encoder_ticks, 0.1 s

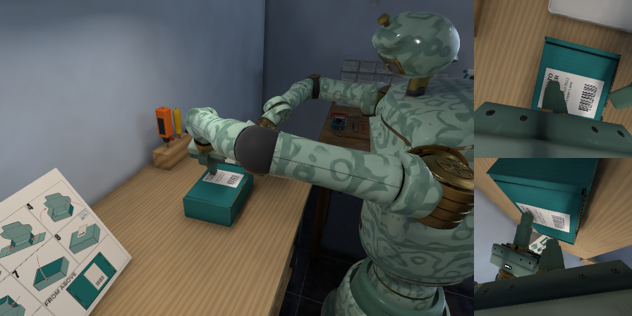R joints 100 41 -91 118 -129 46 156, 537 -8 126, 41 68 -60, -84 4 -53, 0. L joints 115 11 -111 65 -79 73 -67, 622 4 86, 4 -34 -94, -100 3 -5, 0. Torso joints 220. Base. Camera 310 728 576, 26 -83 -49, -95 -30 -1
3186,2512,1014,3388,580,2570,3819,0,3358,2172,784,2786,1147,2880,1289,0,220,0,0,2048

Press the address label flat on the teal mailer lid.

3172,2483,1008,3294,665,2528,3741,0,3356,2172,783,2787,1148,2879,1289,0,220,0,0,2048
